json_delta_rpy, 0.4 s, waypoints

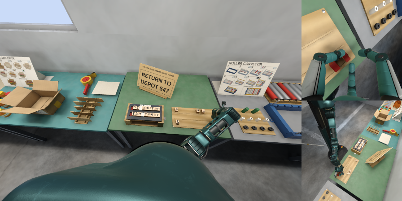R 530 -385 881, 12 -53 -84, -76 -59 27, 40, tips 0 -29 152, 24 14 152, -25 14 152. Base. Camera 101 20 1554, 57 16 -81, 27 -96 0

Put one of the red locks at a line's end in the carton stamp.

{"arm": {"position": {"x": -2.4, "y": -3.2, "z": -21.0}, "rotation": {"roll": -0.1, "pitch": -0.1, "yaw": 0.1}, "thumb": {"thumb_x": 0.0, "thumb_y": 0.6, "thumb_z": 0.2}, "index": {"index_x": 0.2, "index_y": 0.2, "index_z": 0.1}, "middle": {"middle_x": 0.1, "middle_y": 0.4, "middle_z": -0.1}}}
